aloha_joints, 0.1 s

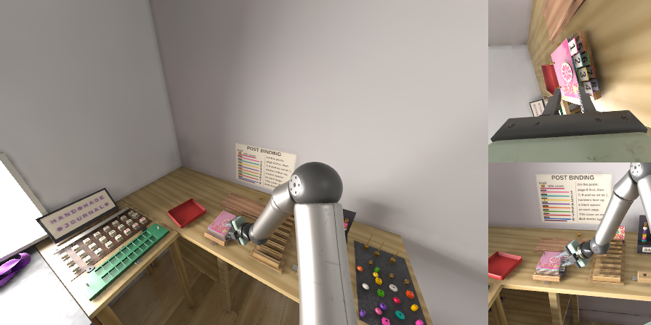R joints 12 34 19 127 -37 -33 93, 583 139 94, 67 49 -56, -45 -34 -83, 34. Torso joints 475. Base. Camera 23 139 736, 88 -11 -46, -12 -99 0
[0.217, 0.596, 0.336, 2.224, -0.643, -0.581, 1.627, 0.31, 0.475, 0.000, 0.000, 0.000]

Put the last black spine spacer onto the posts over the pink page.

[0.159, 0.517, 0.309, 2.211, -0.624, -0.406, 1.663, 0.31, 0.474, 0.000, 0.000, 0.000]
